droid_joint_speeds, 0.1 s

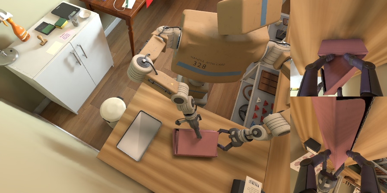R joints 109 19 -110 106 -39 -5 -17, 439 -5 896, 28 52 -81, -90 -14 -40, 39, tips 0 -28 145, 0 28 146. L joints 110 26 -122 95 -38 17 -6, 450 113 844, 7 -43 -90, 99 16 0, 25, tips 0 22 144, 0 -20 144. Torso joints 417. Base. Camera 672 -248 1723, -42 -9 -90, -20 98 -1

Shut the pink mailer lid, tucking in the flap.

[-0.09, 0.04, -0.06, 0.24, 0.11, -0.50, -0.11, 0.82, 0.000, 0.000, 0.000, 0.000, 0.000, 0.000, 0.00, 0.00, 0.00, -0.01, 0.00, 0.01, 0.00, 0.65, 0.000, 0.013, 0.000, 0.000, -0.018, 0.005, 0.000, 0.000, 0.000, 0.00]
